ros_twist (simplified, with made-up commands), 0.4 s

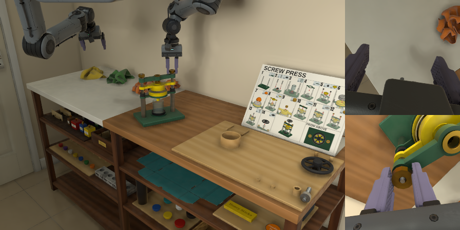R 533 -112 234, 1 0 -100, -25 97 0, 29. L 607 324 320, 54 16 -83, 31 -95 2, 94. Base. Camera -896 -480 648, 89 23 -40, 24 -97 -2

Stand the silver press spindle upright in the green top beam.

right_twist: {linear: {x: 0.000, y: 0.000, z: -0.003}, angular: {x: 0.00, y: 0.00, z: 0.00}}
right_gripper: {position: 0.039}
left_twist: {linear: {x: 0.000, y: 0.000, z: 0.000}, angular: {x: 0.00, y: 0.00, z: 0.00}}
left_gripper: {position: 0.094}
cmd_vel: {linear: {x: 0.000, y: 0.000}, angular: {z: 0.000}}
